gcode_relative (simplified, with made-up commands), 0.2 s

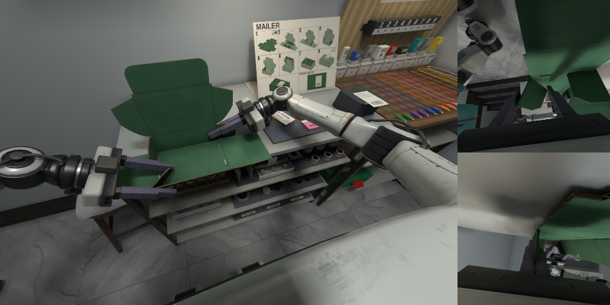R 547 -95 39, 1 94 -34, -100 2 1, 3. L 410 58 32, -2 -84 -55, 100 -2 0, 70. Base. Head -18 49. Camera 144 -24 408, 62 -20 -76, -31 -95 0

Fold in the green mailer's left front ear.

T1 G91 G1 X0.0 Y0.0 Z0.0 A0.0 B0.0 C0.0 S0.4
T2 G91 G1 X0.0 Y-0.5 Z-0.4 A0.0 B0.0 C0.0 S29.7
